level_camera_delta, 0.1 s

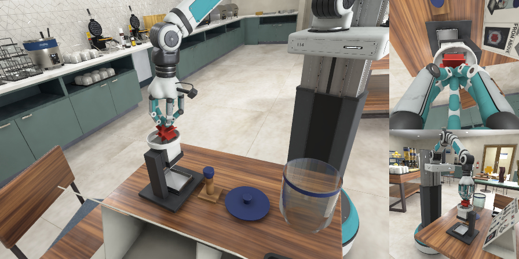R -122 315 636, -15 99 -2, -99 -15 -2, 3, tips 0 -11 145, 11 -4 145, 7 10 145, -3 4 141, -12 -3 145. Base. Camera 1347, -5 48 87, 100 10 0

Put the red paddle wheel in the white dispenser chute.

R488511501497497498497t500513492i483508488m493482488r506490492l521501487 B500500500
